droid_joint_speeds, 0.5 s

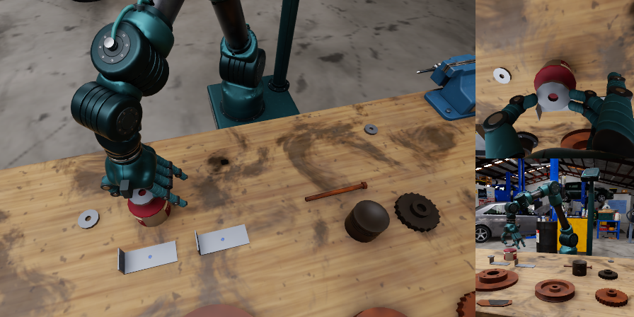R joints 36 21 100 7 58 -125, 437 -337 1004, -1 -7 -100, 13 99 -7, 48, tips 0 -37 132, 35 89 140, 12 29 131, -12 29 131, -35 87 141. Camera 775 -200 1544, -57 14 -81, 24 97 0

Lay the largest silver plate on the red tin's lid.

[-0.05, 0.04, 0.07, 0.10, -0.12, -0.03, 0.73, 0.000, 0.004, -0.004, 0.000, -0.005, 0.002, 0.000, -0.002, -0.001, 0.000, -0.002, -0.002, 0.000, -0.003, 0.001]
